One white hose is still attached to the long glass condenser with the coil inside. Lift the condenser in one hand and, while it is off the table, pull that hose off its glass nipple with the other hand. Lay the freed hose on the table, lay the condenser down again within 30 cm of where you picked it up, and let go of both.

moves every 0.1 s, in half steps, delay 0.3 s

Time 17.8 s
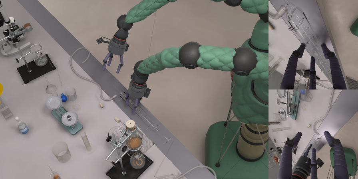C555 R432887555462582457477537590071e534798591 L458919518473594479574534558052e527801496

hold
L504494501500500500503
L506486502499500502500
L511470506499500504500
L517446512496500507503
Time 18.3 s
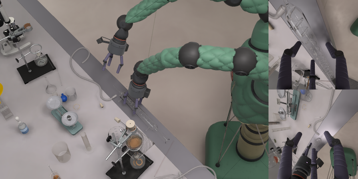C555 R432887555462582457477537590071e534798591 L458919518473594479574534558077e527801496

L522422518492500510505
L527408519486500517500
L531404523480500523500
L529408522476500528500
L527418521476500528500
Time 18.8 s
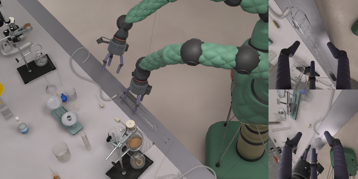C555 R432887554462582456477537590071e534798591 L460913520470593477573537558085e530795497

L520436515479498525500
L515454511486498518500
L511472506
L506484502496500505500
hold
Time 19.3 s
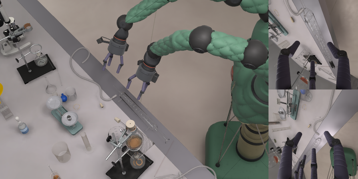C555 R433887555462582456477537590071e534798591 L465896524456582465565557551085e538785502

hold
hold
hold
hold
hold
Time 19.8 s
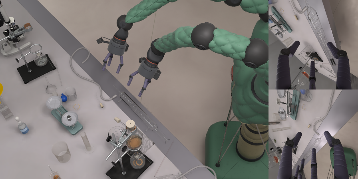C555 R432887555462582456477537590071e534798591 L466893525452579462562561549085e540783504

hold
hold
hold
hold
hold
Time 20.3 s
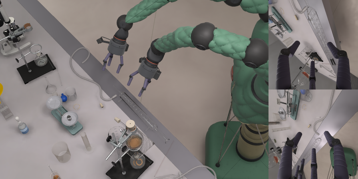C555 R432887555462582456477537590071e534798591 L466893525452579462562561549085e540783504

done
